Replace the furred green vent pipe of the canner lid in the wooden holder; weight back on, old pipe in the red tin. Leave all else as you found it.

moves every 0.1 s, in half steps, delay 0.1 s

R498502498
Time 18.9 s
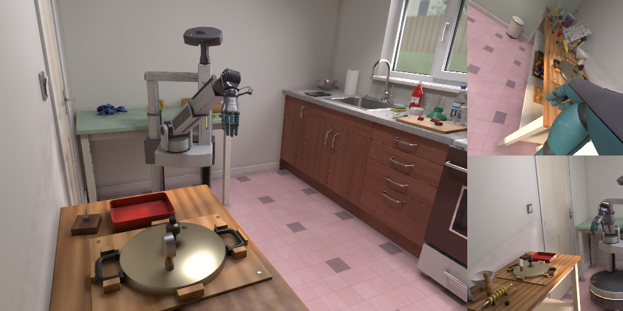C520 R502589571500600500505500400093t515490622i521603619m504605623r487605619l472601598e485553616

Rm500499500
Ri498500500m500485501r500493502l500498501
R500502500i496500500m500461494r500464501l501481507
Ri495500500m501442477r501442485l504457503
Rm502448466r503438464l509439482
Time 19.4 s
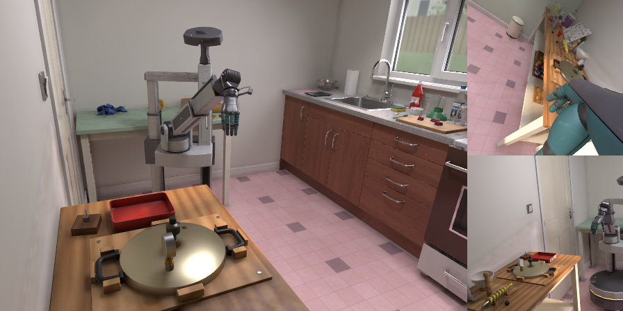C520 R502589571500600500505500400086t515490622i519603619m504579622r487584623l472591603e485553616

Rm502469470r504460461l509451468
Ri499500500r503483471l507473470
Rm501497493r501497489l503492483
Rr500499495
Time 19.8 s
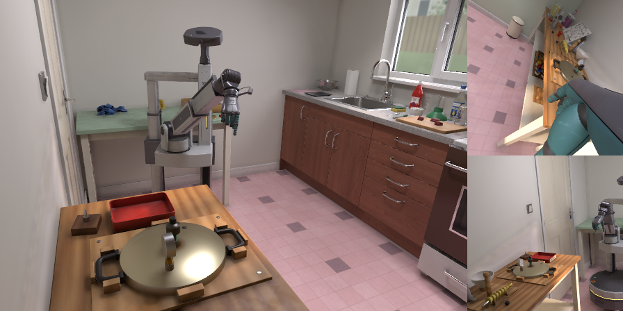C520 R502589571500600500505500400065t515490622i516603619m506537590r491533584l480535578e485553616

R498500498r500499497
R498494498l501500498e500492498
R498488500l501500499
R500480500e500476502
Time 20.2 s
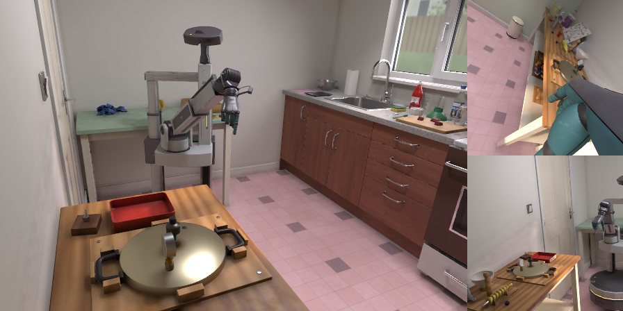C520 R502588571500600500505500400065t515490622i516603619m506537587r491532579l482532571e485552616

R500472500e500470498
R498464498e500462500
R498460498e500458498
R498452498e500450500
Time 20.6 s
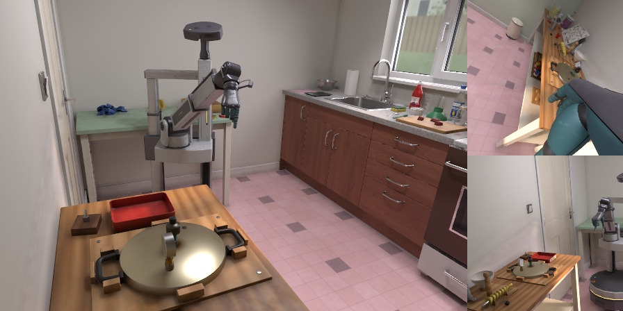C520 R502581571500600500505500400065t515490622i516603619m506537587r491531579l482532571e485546616

R500454500e500452500
R500462500e500460500
R498470498e500466500
R498466498e498462500
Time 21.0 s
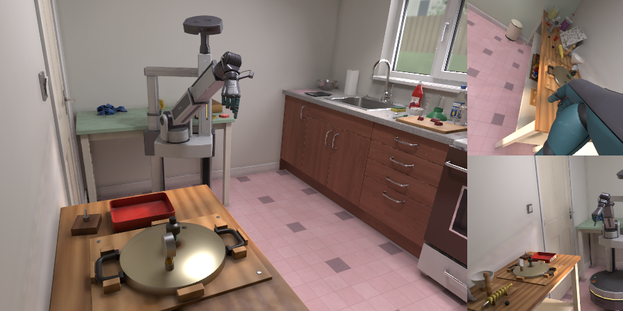C520 R502571571500600500505500400065t515490622i516603619m506537587r491531579l482532571e485536616

R498458498e500456500
R500460500e502456502
R498458500e500456500
R498456498e500454500
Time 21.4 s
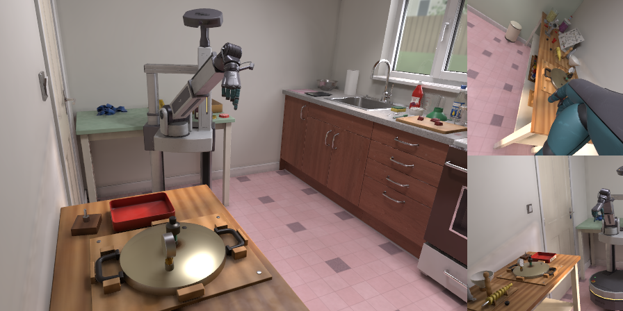C520 R502562571500600500505500400065t515490622i516603619m506537587r491531579l482532571e485527616

R498460498e500458498
R500462498e500458500
R500462500e500458500
R498460500e500456500
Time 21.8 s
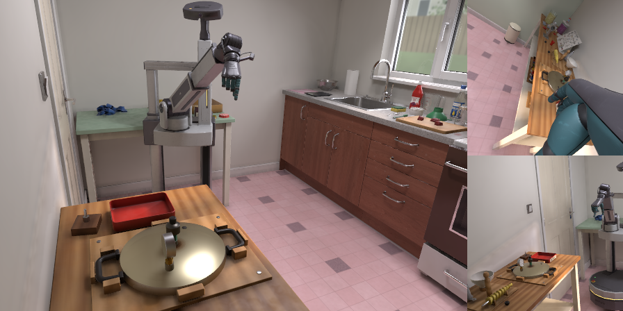C520 R502553571500600500505500400065t515490622i516603619m506537587r491531579l482532571e485517616

R498456498e500454500
R498460498e500456498
R498460498e500458500
R498464498e502462500
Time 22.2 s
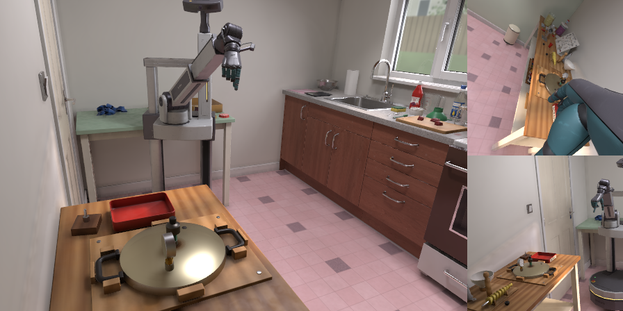C520 R502543571500600500505500400065t515490622i516603619m506537587r491531579l482532571e485508616

R500464500e500460500
R500458500e500454500
R498456498e500454500
R498464498e500460500
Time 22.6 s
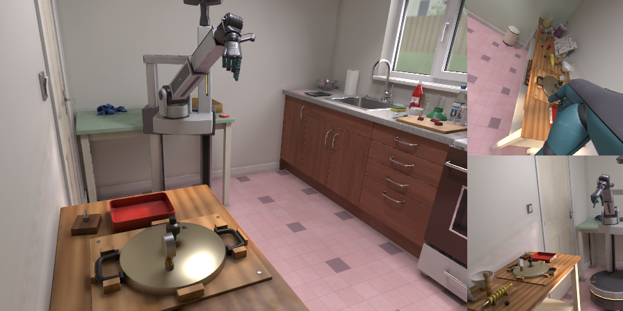C520 R502535571500600500505500400065t515490622i516603619m506537587r491531579l482532571e485499616

R498464500e500460500
R498458500e500456500
R500458498e500454500
R500458498e500454498
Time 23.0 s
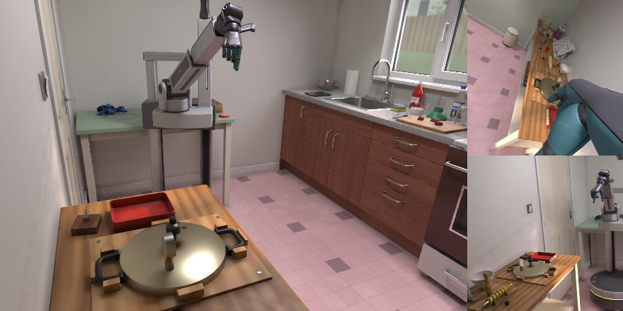C520 R502525571500600500505500400065t515490622i516603619m506537587r491531579l482532571e485490616

R498458498e500454500
R498456498e500454500
R498460498e500458498
R498464500e500462500
